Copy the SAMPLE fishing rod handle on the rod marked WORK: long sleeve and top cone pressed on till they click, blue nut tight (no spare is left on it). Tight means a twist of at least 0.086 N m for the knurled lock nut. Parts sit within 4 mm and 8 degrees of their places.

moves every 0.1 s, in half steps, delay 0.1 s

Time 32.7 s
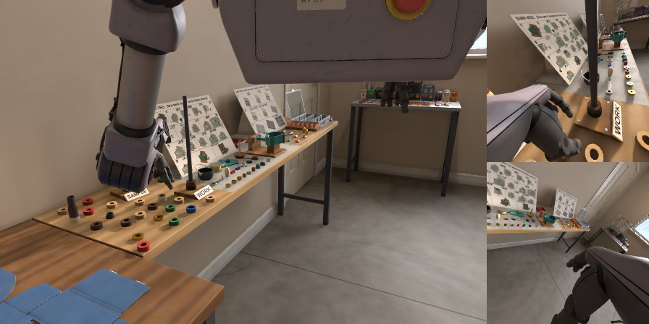C518 R602535481500600500502500600096t515488623i526605624m505606625r484606622l460602603e648431416 L437597506537593505523496403027t516483625i523426625m505456570r489460562l473462556e442549400

L455498401499488498500r500500502l500500502
L456498404499490498500
L465502421499494498500r500500501
L472504437500496500500
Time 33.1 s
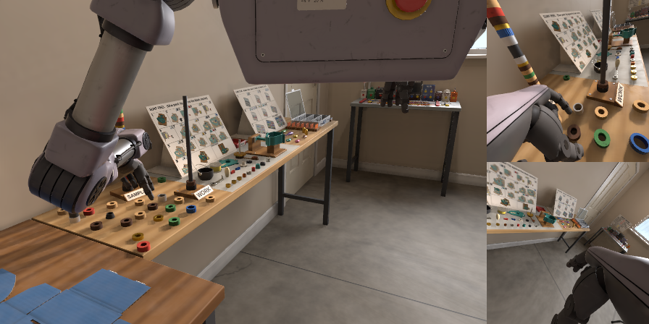C518 R602535481500600500502500600096t515488623i526605624m505606625r484606622l460602603e648431416 L426596483536593508532496405036t515489625i524420625m505456574r489460565l473462559e423542372

L479510456
L487514470
L494516487
L499516496
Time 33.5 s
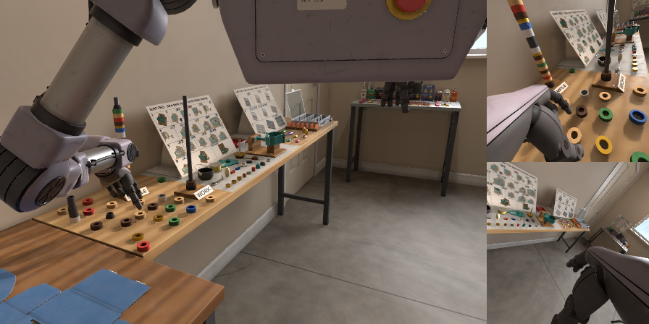C518 R602535481500600500502500600096t515488623i526605624m505606625r484606622l460602603e648431416 L422599474536593509533496406036t515489624i524420625m505456574r489460566l473462559e419539366

L501512502
L500508500
hold
hold
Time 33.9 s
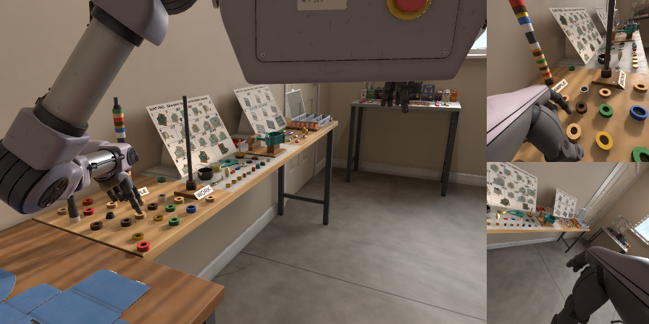C518 R602535481500600500502500600096t515488623i526605624m505606625r484606622l460602603e648431416 L422601474536593509533496406036t515489624i524420625m505456574r489460566l473462559e420539366

hold
L499510502t500499500i500502500
L497522505t500495500i500505500
L499528504t499492500i499508500
